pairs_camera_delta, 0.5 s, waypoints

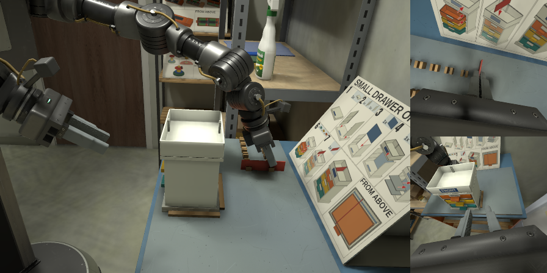R -191 9 546, 76 46 45, 23 46 -86, 30. L 186 68 833, 41 81 42, 0 46 -89, 2. Base. Camera 1332, 4 -89 -46

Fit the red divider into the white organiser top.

R: position x=+0 y=+0 z=+0 | L: position x=-67 y=-129 z=-65 rotation rx=-3.6 ry=+8.3 rz=+2.5 grip=-2
